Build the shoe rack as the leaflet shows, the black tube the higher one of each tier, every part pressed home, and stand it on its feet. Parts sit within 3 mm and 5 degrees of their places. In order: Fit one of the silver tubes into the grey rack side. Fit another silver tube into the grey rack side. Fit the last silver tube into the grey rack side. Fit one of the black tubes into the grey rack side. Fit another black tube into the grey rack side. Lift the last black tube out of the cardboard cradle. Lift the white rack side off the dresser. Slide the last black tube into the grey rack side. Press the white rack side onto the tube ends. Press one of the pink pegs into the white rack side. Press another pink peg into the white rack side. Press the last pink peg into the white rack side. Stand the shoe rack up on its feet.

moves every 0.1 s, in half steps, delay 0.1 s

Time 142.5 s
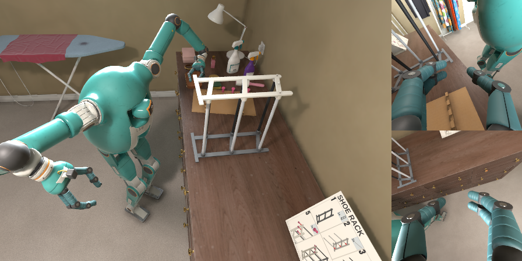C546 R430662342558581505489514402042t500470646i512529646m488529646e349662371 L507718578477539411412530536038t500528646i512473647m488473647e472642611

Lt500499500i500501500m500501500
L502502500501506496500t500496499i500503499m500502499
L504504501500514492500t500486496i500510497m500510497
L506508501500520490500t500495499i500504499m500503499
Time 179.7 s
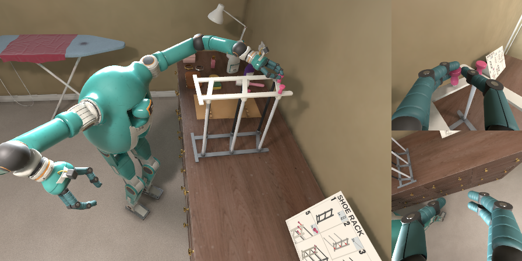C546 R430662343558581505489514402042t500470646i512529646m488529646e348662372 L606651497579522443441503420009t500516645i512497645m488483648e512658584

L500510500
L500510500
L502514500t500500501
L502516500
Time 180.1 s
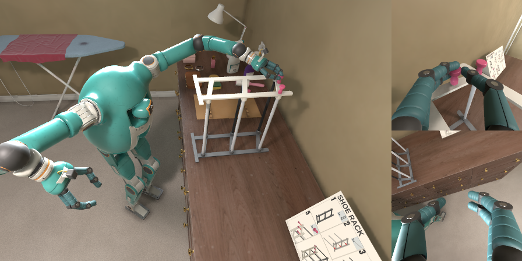C546 R430663343558581505489514402042t500470646i512529646m488529646e348662372 L606652497579521443441503420009t500516646i512497645m488483648e512659585

L502514500502500500500
Lt500498499
Lt500496498i500498501
Lt500494497
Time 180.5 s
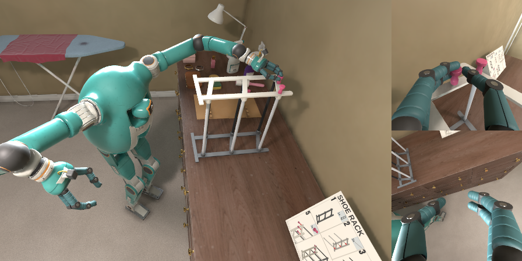C546 R430663343558581505489514402042t500470646i512529646m488529646e348662372 L606653497579521442440504420009t500517646i512498645m488484647e512659585

hold
L504514501
L505518503
L503520503
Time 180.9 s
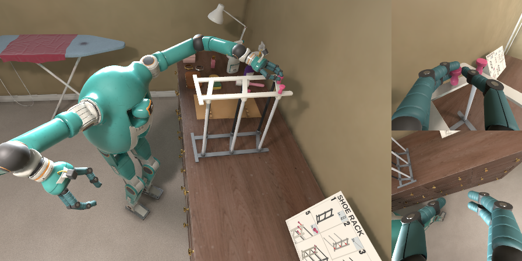C546 R430663343558581505489514402042t500470646i512529646m488529646e348662372 L606653497579520442440504420009t500516646i512498645m488484647e512660585

L503524503
L505526503t500499500
L505528503t500498500
L505532503
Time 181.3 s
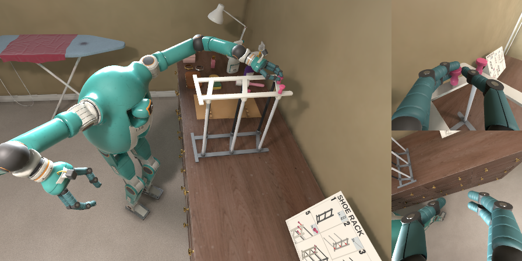C546 R430663343558581505489514402042t500470646i512529646m488529646e348662372 L606653497579519442440504420009t500517646i512498645m488484647e512660585

L507534504t500496499
L507538504t500494498
L507540504i500499500
L507538504
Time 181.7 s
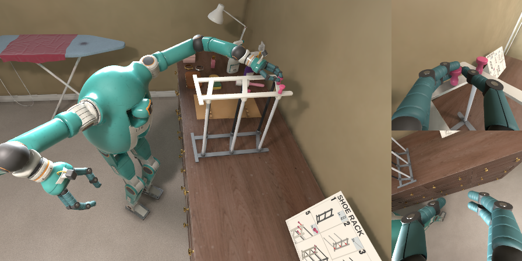C546 R430663343558581505489514402042t500470646i512529646m488529646e348662372 L606654497579519442440504420009t500516646i512497645m488484647e512661585

L508540502
R504500501 L504502501500500500500
hold
Lt500499500
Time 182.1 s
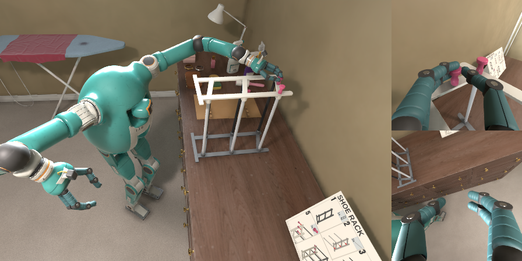C546 R430663343558581505489514402042t500470646i512529646m488529646e348662372 L606654497579518442440504420009t500516646i512497645m488484647e512661586

Lt500499499
hold
Lt500497498
Lt500496498
Lt500494498
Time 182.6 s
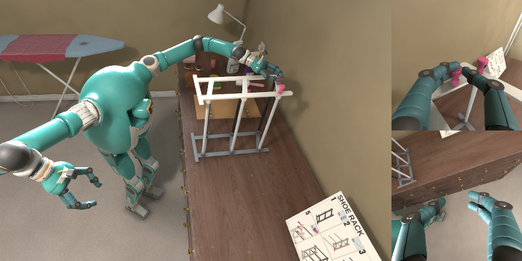C546 R430663343558581505489514402042t500470646i512529646m488529646e348662372 L606654497579518442440504420009t500517645i512498645m488484647e512661586

hold
hold
L502502499
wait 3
Lt500509500m500494500
Lt500507499m500495499
Lt500506498m500495499
L500502500t500509500m500495499
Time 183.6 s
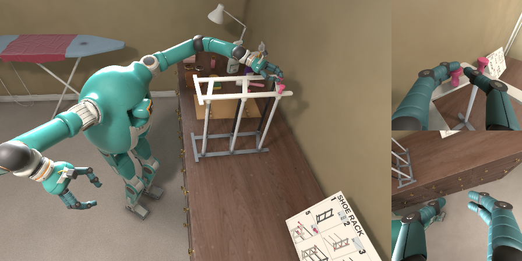C546 R430663343558581505489514402042t500470646i512529646m488529646e348662372 L607654497579518442440504420017t500523644i512498645m488480646e512661585

Lm500492500
Lm500491501
Lt500502501m500490501
Lm500494501
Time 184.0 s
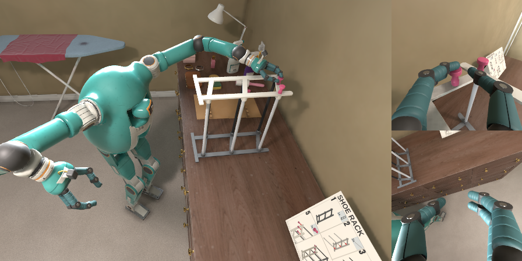C546 R430663343558581505489514402042t500470646i512529646m488529646e348662372 L606654497579518442440504420029t500530645i512498645m488471647e512661586

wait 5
L502504499
hold
hold
L486496513
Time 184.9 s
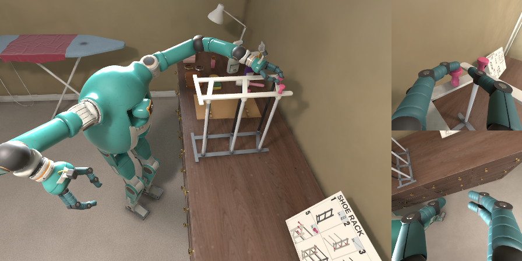C546 R430663343558581505489514402042t500470646i512529646m488529646e348662372 L607654497579518442440504420030t500530646i512498645m488468647e512661585

L471490528
L462484546500498502500
L459480560495494503500m500499500
L465484578493490504500
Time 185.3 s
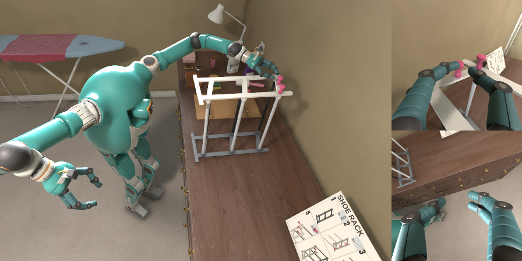C546 R430663343558581505489514402042t500470646i512529646m488529646e348662372 L598651509581518444443501418030t500530646i512497645m488468647e505658595

L475494593490486508500m500499499
L480498598487482509500
L481502602487480509500
L480508600489480510500
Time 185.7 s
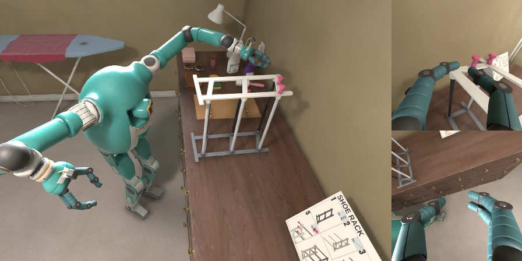C546 R430663343558581505489514402042t500470646i512529646m488529646e348662372 L595651528586519452453492412030t500530646i512497645m488468647e492655606

L476514597491480510500
L475524593491482510500
L473534592493482511500
L470542589496480509500e434486525
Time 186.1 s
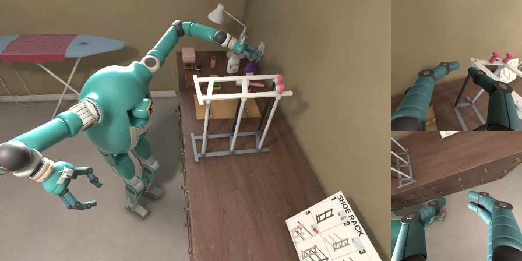C546 R430663343558581505489514402042t500470646i512529646m488529646e348662372 L590656549590523464467483407031t500530646i512497645m488467646e477650614

L469550585498480510500
L474554582498480510500
L478560581497478512500
L485564577496474509500
